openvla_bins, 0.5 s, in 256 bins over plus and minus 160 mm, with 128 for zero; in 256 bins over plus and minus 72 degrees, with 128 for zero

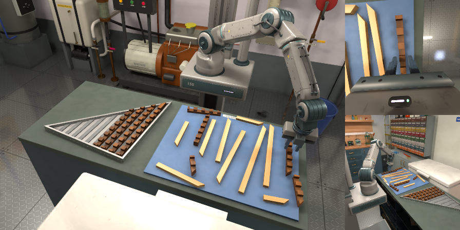R 470 125 1018, 6 63 77, 95 21 -25, 30. Base. Camera 791, 0 -77 -63

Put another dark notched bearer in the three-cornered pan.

128 136 135 128 128 128 1 128 128 128
